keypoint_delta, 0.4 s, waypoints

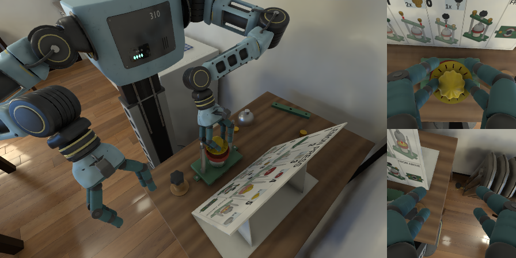R -156 360 144, 39 86 -32, -62 0 -78, 69, tips 19 -43 131, 19 42 131, -19 43 131, -19 -42 131. L 55 469 372, 30 88 -36, -77 1 -63, 34, tips 18 25 131, 19 -25 131, -19 -26 131, -19 26 131. Base. Camera 620, -5 73 68, 100 7 0

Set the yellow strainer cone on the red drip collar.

R500500500498500497503500504t500500500i500501500m500500500r500499500 L502501501496500497503500503t500500500i500500500m500517495r500482495
